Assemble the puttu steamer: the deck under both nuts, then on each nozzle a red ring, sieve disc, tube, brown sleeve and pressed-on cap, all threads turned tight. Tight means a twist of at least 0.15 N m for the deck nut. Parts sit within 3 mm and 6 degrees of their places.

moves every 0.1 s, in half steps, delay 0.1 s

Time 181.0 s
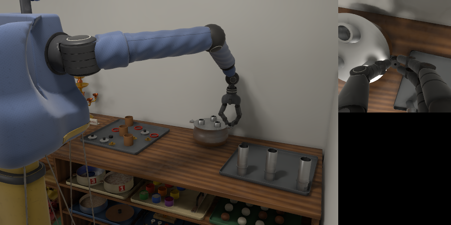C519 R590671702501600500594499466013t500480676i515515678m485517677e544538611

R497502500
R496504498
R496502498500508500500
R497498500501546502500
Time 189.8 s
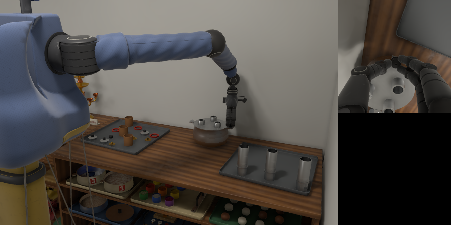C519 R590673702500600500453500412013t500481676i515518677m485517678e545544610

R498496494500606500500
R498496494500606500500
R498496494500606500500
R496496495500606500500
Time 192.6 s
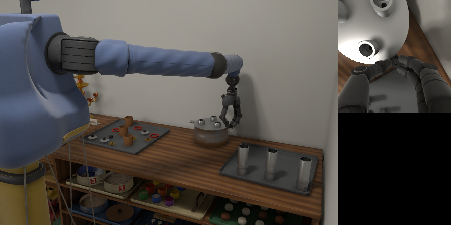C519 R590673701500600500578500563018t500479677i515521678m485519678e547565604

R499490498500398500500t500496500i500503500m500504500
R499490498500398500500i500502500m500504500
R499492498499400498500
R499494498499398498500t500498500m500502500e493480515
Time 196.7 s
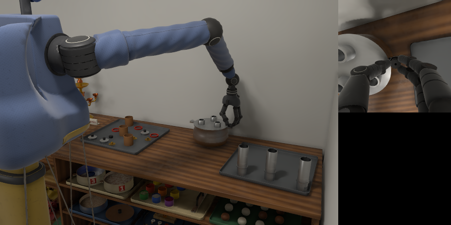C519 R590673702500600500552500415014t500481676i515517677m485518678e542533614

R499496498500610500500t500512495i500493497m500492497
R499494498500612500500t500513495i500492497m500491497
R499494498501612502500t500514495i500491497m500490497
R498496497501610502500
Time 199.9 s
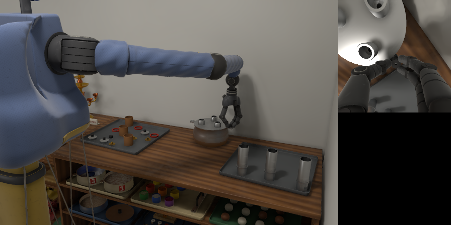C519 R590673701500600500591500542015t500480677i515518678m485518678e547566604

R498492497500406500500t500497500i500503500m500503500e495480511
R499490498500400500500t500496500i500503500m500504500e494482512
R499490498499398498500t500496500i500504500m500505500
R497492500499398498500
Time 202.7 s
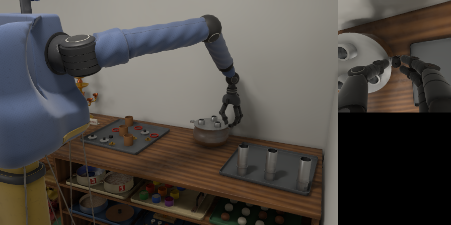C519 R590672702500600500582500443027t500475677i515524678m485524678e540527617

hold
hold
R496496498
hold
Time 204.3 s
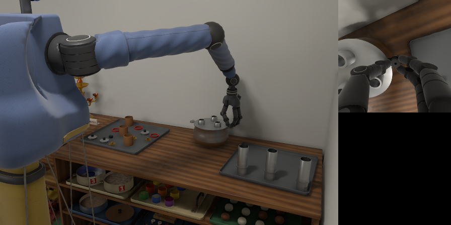C519 R590673702500600500551500414014t500481676i515518678m485516678e544537612

R499496498500610500500t500515494i500488496
R499496498500610500500
R498496497500608500500
R498496497501608502500
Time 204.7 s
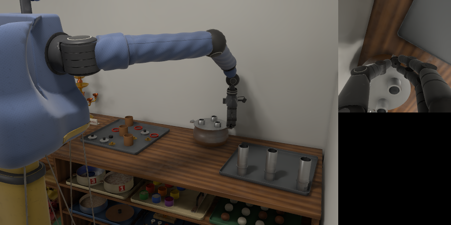C519 R590673702500600500473500404014t500481676i515518678m485516678e546545609

R498496494501602502500e499530506
R498496494500594500500
R498496497500588500500
R498496497500592500500
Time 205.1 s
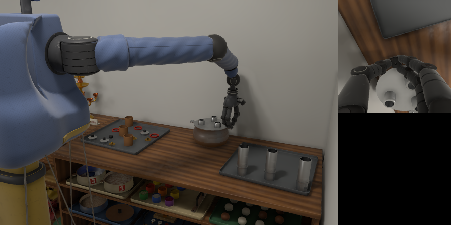C519 R591673701500600500416500445014t500480676i515518678m485516678e546549607

R496496495500600500500
R496496495500606500500e494528505
R496496495502606499500
R495496496500604500500
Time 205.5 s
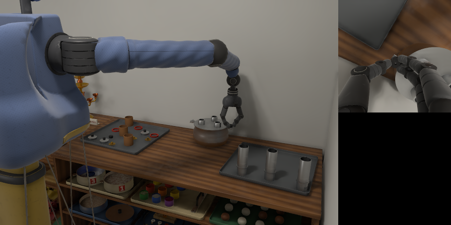C519 R591673701500600500402500518014t500481676i515518678m485516678e547554605

R495496496501602502500
R493496498500600500500
R493496498500600500500
R493496498500600500500e491522509
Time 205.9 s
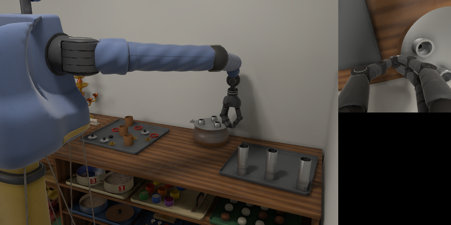C519 R591673700500600500440500580014t500481676i515517678m485516678e547560604

R493496498502600499500
R494498499502602499500
R493498500501602502500
R493496500501600502500
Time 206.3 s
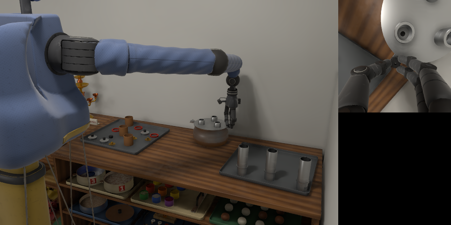C519 R590673700500600500510500599014t500481676i515517678m485516678e547564603

R493496500500600500500e491518511
R493496500500602500500
R494498502500602500500
R494498502500600500500
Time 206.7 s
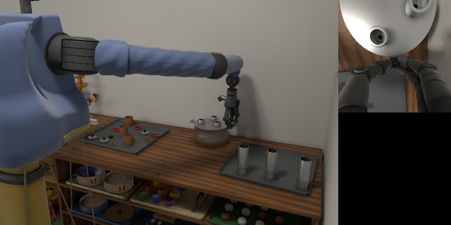C519 R590673700500600500575500566014t500481676i515517678m485516678e547567603

R496496501500578500500
R497496500500538500500
R496498501
Rt500513495i500490496m500491496
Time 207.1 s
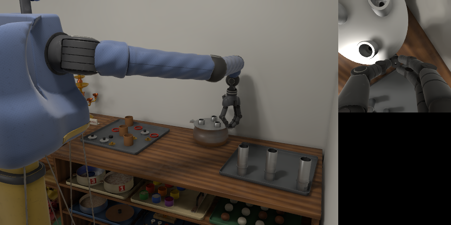C519 R589673701500600500593500536014t500481676i515518678m485516678e546569603

Rt500514494i500489496m500490496
R496496498t500507497i500494498m500495498e495496514
Rt500500501i500499500m500499500e495492511
R496494498502480499500t500498500i500501500m500501500e501482512
R498492497499442498500t500497500i500503500m500503500
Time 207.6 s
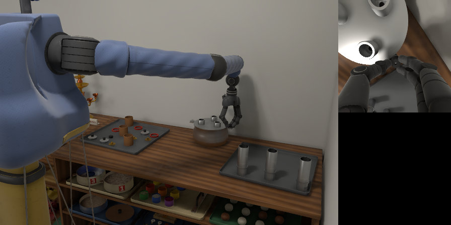C519 R589673701500600500593500537015t500480676i515519678m485517678e547567603

R499492498499414498500t500496500i500503500m500504500
R499492498500402500500t500496500i500504500m500507500
R499492498500400500500i500503500m500507500e495480514
R498492497500400500500m500504500
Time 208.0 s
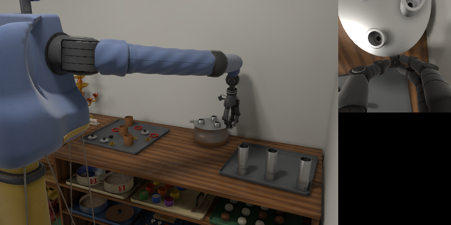C519 R590672700500600500545500589026t500475677i515524679m485523678e548562603

R499490498500400500500m500501500
R499494498500400500500
R499494498499400498500
R499494498499400498500
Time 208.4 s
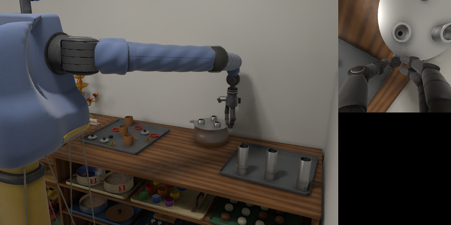C519 R590672700500600500473500596027t500475677i515524679m485524678e548558604

R500496500500398500500e491482521
R498496501500400500500
R498494501500400497500
R497496500500398497500
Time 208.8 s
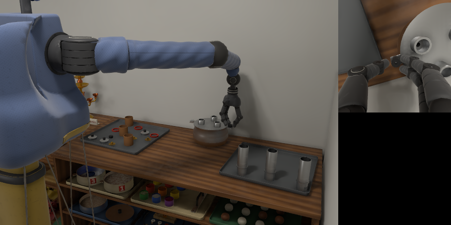C519 R590672701500600500415500552027t500475677i515524679m485524678e547553605

R497496500500398500500
R497496500500398500500e487482527
R497494502499404498500
R496494501499412498500
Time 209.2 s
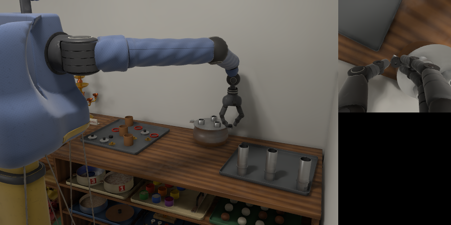C519 R591671701500600500401500489027t500475677i515524679m485524678e547547607

R494500499499410498500
R498494501500402500500
R497494502500396500500
R494496499500392500500
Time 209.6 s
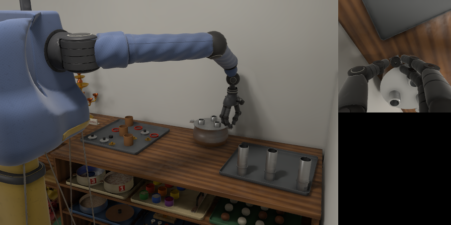C519 R590672701500600500431500427027t500475677i515524679m485524678e545543609

R493494500500390497500
R493494500500390497500
R494494499500390500500
R496496498500390500500
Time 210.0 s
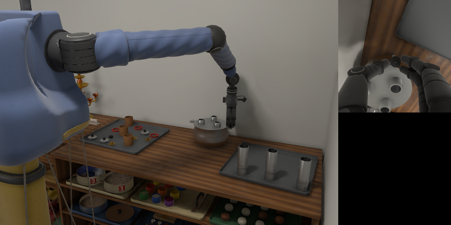C519 R590672702500600500505500400027t500475677i515524679m485524678e544536611

R496496498499390498500
R495496496499390498500
R494494499500410500500
R496494498500454500500
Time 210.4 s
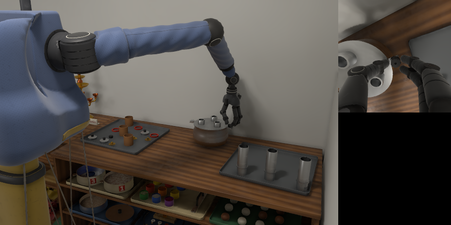C519 R589672701500600500576500435027t500475677i515524679m485524678e542529614

hold
R498498497
hold
hold
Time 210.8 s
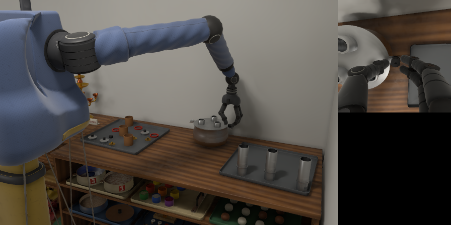C519 R589672701500600500583500444027t500475677i515524679m485524678e542529615

hold
R496502498t500505500i500494500m500495500
R496508498e499530508
R496506498t500505500i500494500m500495500e501532504
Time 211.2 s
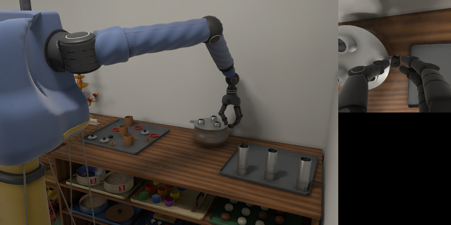C519 R589673701500600500583500444021t500478677i515521679m485521678e542530615

Rt500505500i500494499m500495500e503530500
Rt500499500i500498499m500495500
R499498498500508500500t500501499i500498499m500499499e501530504
R499498498500538500500t500512495i500490496m500492496e504542499
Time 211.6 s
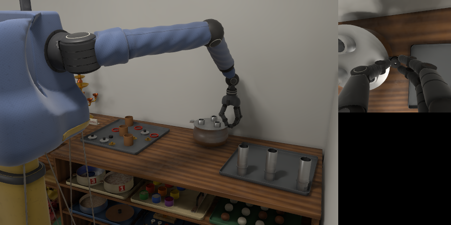C519 R589673701500600500581500442017t500478677i515518678m485518679e543534613

R498498497500568500500t500523490i500483493m500484493
R499498498500588500500t500529486i500478491m500479491
R499496498500600500500t500529486i500478491m500479491
R499496498500608500500m500479491
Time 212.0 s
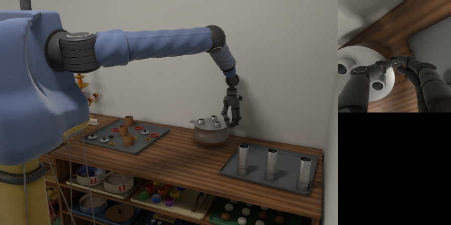C519 R590673702500600500525500403012t500481676i515515677m485517677e545541610

R498496497500608500500t500528486
R498496497500602500500
R499496496500592500500e496530508
R499496496502590499500
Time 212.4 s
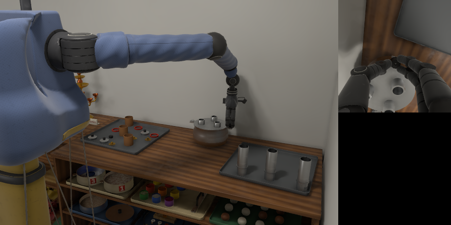C519 R590673701500600500461500408012t500481676i515515677m485517677e546547608

R498496497502596499500e497526502
R499496496501602502500
R499496496501604502500
R496496495500604500500
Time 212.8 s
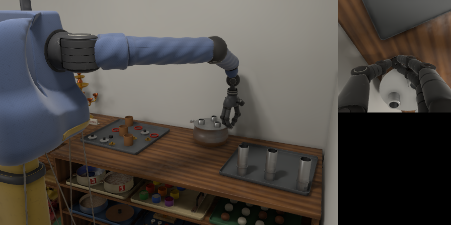C519 R590673701500600500406500467012t500482676i515515677m485517677e547551606

R496496495500602500500
R496496495500602500500
R496496495500602500500e492526506
R496496495500602500500
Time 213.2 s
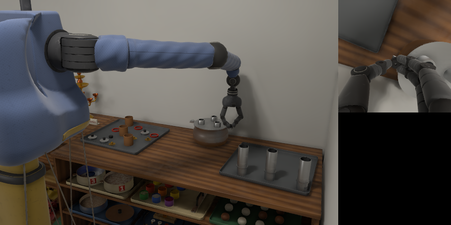C519 R590673701500600500405500532012t500482676i515515677m485517677e547557605

R496496495500602500500
R496496495500602500500
R495496496502588499500e497510510
R496496498502570499500e498490514
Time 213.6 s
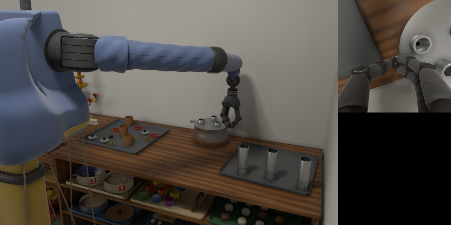C519 R590673700500600500450500586012t500482676i515515677m485517677e547560603

R498496497500558500500e494482519
R498496497500554500500e494482519
R497496500499554498500e491482519
R497496500499554498500e491484519
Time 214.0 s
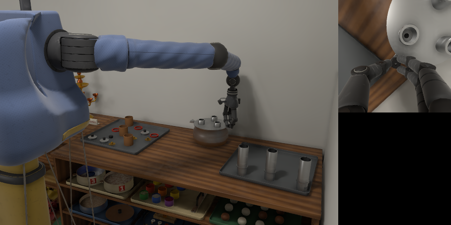C519 R590673700500600500489500599012t500482676i515515677m485517677e548555604

R497496500500552500500
R498496497500552500500e492508513
R498496497500554500500
R496496498500554497500e495502514
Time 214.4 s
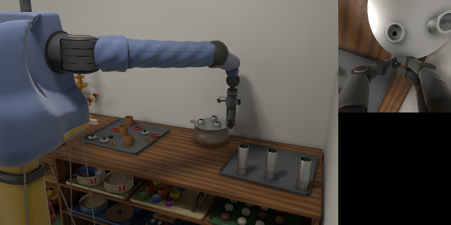C519 R590673700500600500529500596012t500482676i515515677m485517677e547554604

R496496498500554497500e495498514
R497496500500554500500
R497496500500554500500
R496496501500554500500e492506516
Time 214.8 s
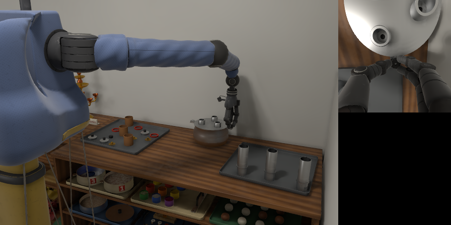C519 R589673700500600500567500574012t500482676i515515677m485517677e548554604

R497496500500542500500i500481492m500477490
R497496500500528500500
R496496498500522500500
R496496498500518500500e493508515
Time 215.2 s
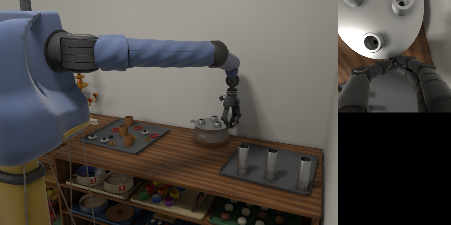C519 R589673700500600500582500558012t500482676i515515677m485517677e548554604

R496496498500518500500
R496496501500518500500
R496496501500518500500
R496496498500498500500
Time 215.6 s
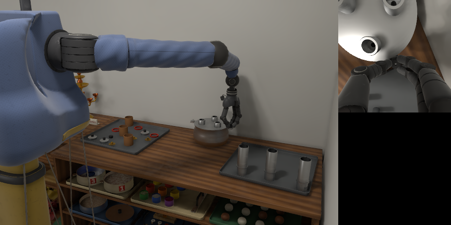C519 R589673700500600500587500549012t500482676i515515677m485517677e548555604

hold
hold
hold
hold
R497496500500534500500
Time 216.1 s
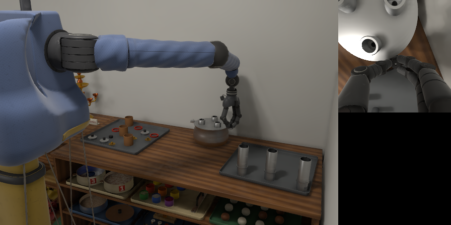C519 R589673700500600500585500552012t500482676i515515677m485517677e548555604

R497496500500562500500
R496496501500548500500
R497498500500520500500
hold
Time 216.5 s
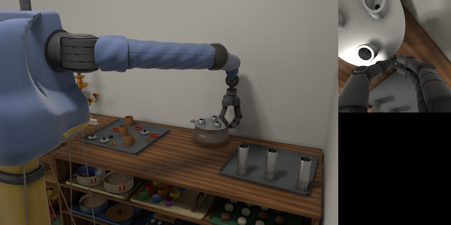C519 R589673700500600500597500525011t500482675i515514677m485518678e547557604

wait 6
R497496500t500514494i500491496m500487495
R497494500t500499500i500499500m500499500
Rt500498500i500501500m500501500
R496492498t500498500i500503500m500502500
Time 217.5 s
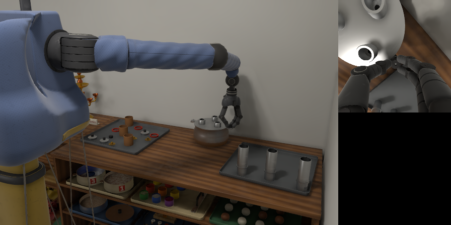C519 R589673700500600500597500525014t500480676i515515678m485519678e547557604

R496490498t500497500i500504500m500503500
R496484498t500492500i500511500m500507500
R493468498t500483500i500521499m500516499e496486505
R487454499500498500500t500487501i500517500m500513500e498468504
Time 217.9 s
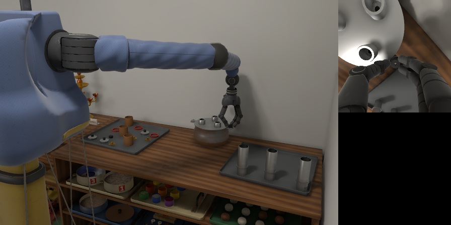C519 R589671700500600500597500524026t500475676i515522678m485524678e548555603

R470444502500494500500i500510500e500458500
R446444507500490500500e502450503
R418454513500484500500t500499500e501454502
R393470516500478500500e501470502
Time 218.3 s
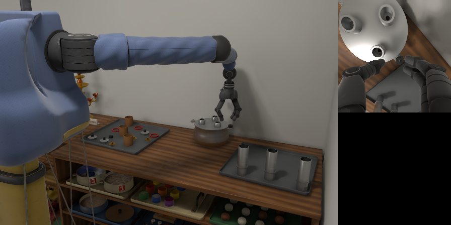C519 R579660702501600501595499531049t500464677i515535678m485535678e550543600

R377486515498472501500
R374494518498468501500
R371504520498466501500
R371508520500464503500e488504528
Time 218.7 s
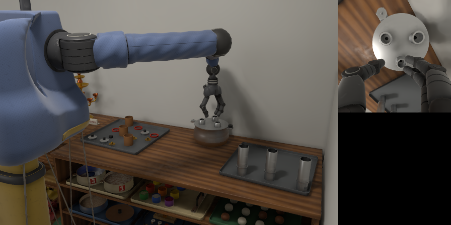C519 R556659705501600500587499549049t500463677i515535678m485535678e549542602

R373512519500462503500e488502534
R373514519498460501500e485506541
R373516519500458500500e480508544
R373518519500458500500e480512547
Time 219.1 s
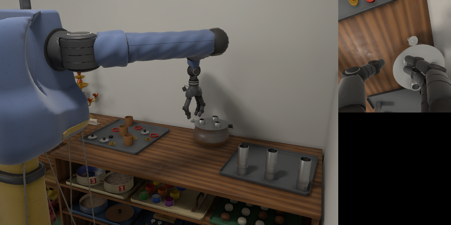C519 R529662709501600500570499572049t500463677i515535678m485535678e546542609

R373516519500458503500e475512551
R371520517498458501500e468516558
R375516519500456500500e466510559
R374516521500456500500e463510564
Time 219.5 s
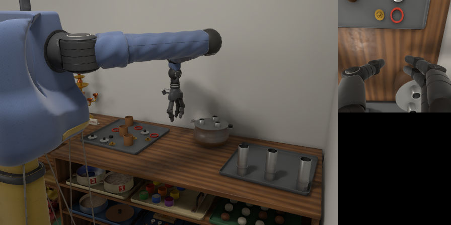C519 R502666713501600500544499590049t500463677i515535678m485535678e539543621

R371516517500458503500e460510564
R371516517500458503500e457512566
R374516518500458500500e449514569
R373518519500458500500e443516571
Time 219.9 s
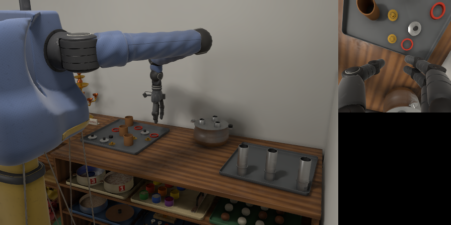C519 R476670717500600500513500599049t500463677i515535678m485535678e529545635

R373518519500460500500e439514572
R374518518500462500500e435516570
R374516518500462500500e431516568
R373514519501464502500e426514569
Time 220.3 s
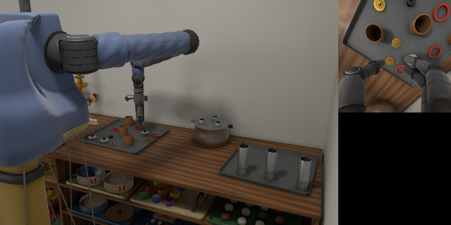C519 R449675721501600500483500599049t500463677i515535678m485535678e514547651

R373520516501466502500e422520567
R374520518500470500500e419524562
R384528518500474500500e418528557
R397540516500478500500e422532549
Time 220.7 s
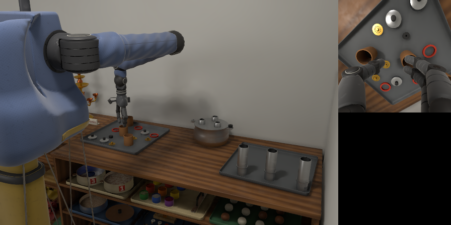C519 R422679725500600500460500592049t500463677i515535678m485535678e497551665

R424550511501484502500
R450556507501490502500
R478552501
R492540499
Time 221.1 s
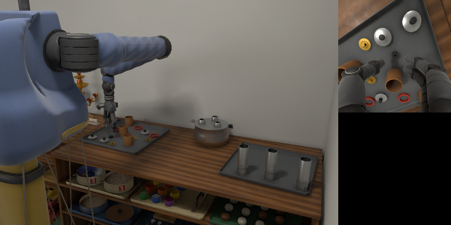C519 R408691727500600499450501587049t500463677i515535678m485535678e487559670

R497520500
hold
hold
hold
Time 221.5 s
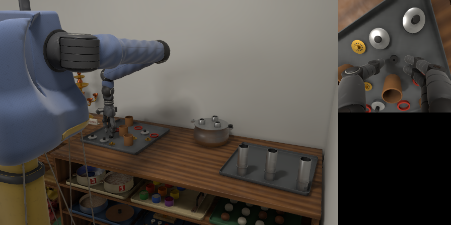C519 R408695727500600500450500587049t500463677i515535678m485535678e486561670

hold
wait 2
R499500498
R500500497
hold
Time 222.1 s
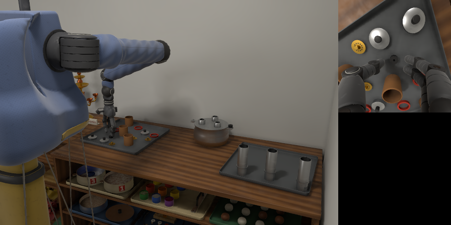C519 R408695727500600500451500587049t500463677i515535678m485535678e487561670

hold
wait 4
R497504500t500505500i500496500m500495500
R498512497
R496518495t500505500i500496500m500495500
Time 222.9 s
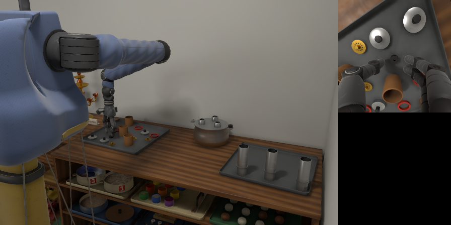C519 R408696727500600500451500587046t500465677i515534678m485533678e486563670

R498518497t500505500i500496500m500495500
R498514497t500505500i500496500m500495500
R499510498t500505500i500496500m500495500
Rt500505500i500496500m500495500
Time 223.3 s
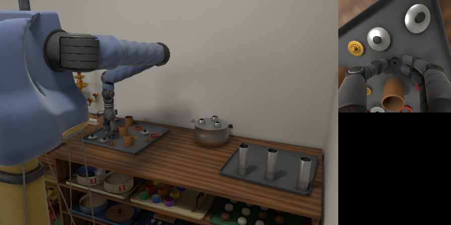C519 R408700726500600500451500587034t500471677i515529678m485527678e486565669

Rt500505500i500496500m500495500
R497500500t500505500i500496501m500495500
Rt500505500i500496501m500495500
Rt500505500i500496500m500495500
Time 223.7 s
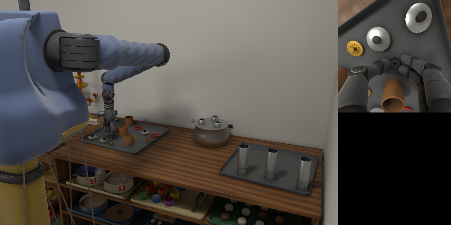C519 R408700726500600500451500587022t500478677i515524678m485521678e486565669

Rt500505500i500494500m500495500
R499500498t500505500i500494500m500495500
Rt500500499i500495500m500500499
Rt500503499i500498499m500497499
